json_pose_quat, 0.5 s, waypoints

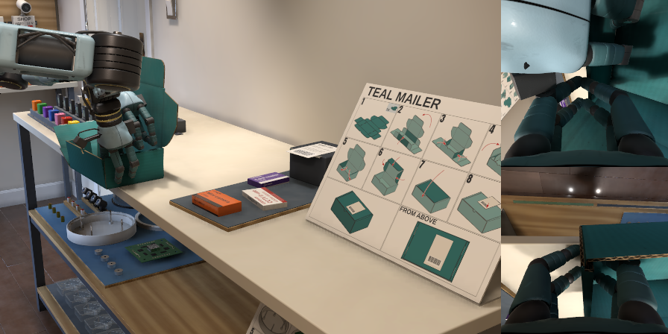R 426 1 848, 18 9 -98, -13 99 7, 5, tips 18 -11 128, 19 10 128, -19 11 127, -19 -10 127. L 490 15 915, 20 -62 -76, -1 78 -63, 0, tips 18 1 129, 19 -9 133, -19 -7 132, -19 3 129. Base. Camera 19 -1390 1275, 46 85 -28, 88 -48 -1
{"right": {"position": [0.426, 0.001, 0.848], "rotation": [0.095, -0.059, 0.993, 0.039], "gripper": 0.005, "thumb": [0.018, -0.011, 0.128], "index": [0.019, 0.010, 0.128], "middle": [-0.019, 0.011, 0.127], "ring": [-0.019, -0.010, 0.127]}, "left": {"position": [0.490, 0.015, 0.915], "rotation": [0.093, -0.040, 0.938, -0.332], "gripper": 0.000, "thumb": [0.018, 0.001, 0.129], "index": [0.019, -0.009, 0.133], "middle": [-0.019, -0.007, 0.132], "ring": [-0.019, 0.003, 0.129]}, "base": [0.000, 0.000, 0.000]}

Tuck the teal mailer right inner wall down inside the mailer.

{"right": {"position": [0.428, 0.008, 0.847], "rotation": [0.074, -0.061, 0.995, 0.020], "gripper": 0.049, "thumb": [0.018, -0.034, 0.131], "index": [0.019, 0.034, 0.131], "middle": [-0.019, 0.032, 0.130], "ring": [-0.019, -0.034, 0.130]}, "left": {"position": [0.455, 0.126, 0.951], "rotation": [0.094, -0.040, 0.938, -0.332], "gripper": 0.051, "thumb": [0.018, 0.034, 0.131], "index": [0.019, -0.034, 0.131], "middle": [-0.019, -0.033, 0.131], "ring": [-0.019, 0.034, 0.131]}}
